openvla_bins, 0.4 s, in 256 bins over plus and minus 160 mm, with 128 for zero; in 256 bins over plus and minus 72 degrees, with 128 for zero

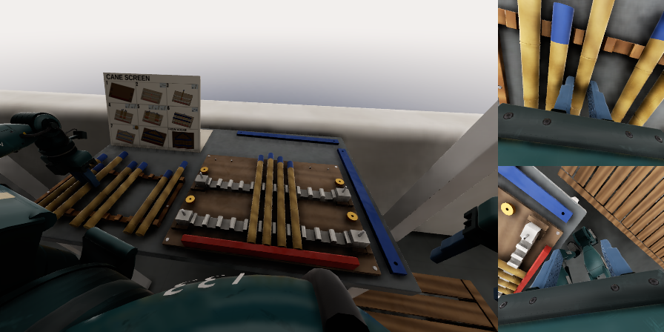R 335 162 251, -1 74 67, 69 49 -53, 61. L -526 55 551, 0 75 66, 99 9 -10, 23. Base. Head 22 42. Camera 425, 0 -74 -67

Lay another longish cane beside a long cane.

128 128 128 128 128 128 142 128 127 126 128 128 128 0 128 128 128 128 128
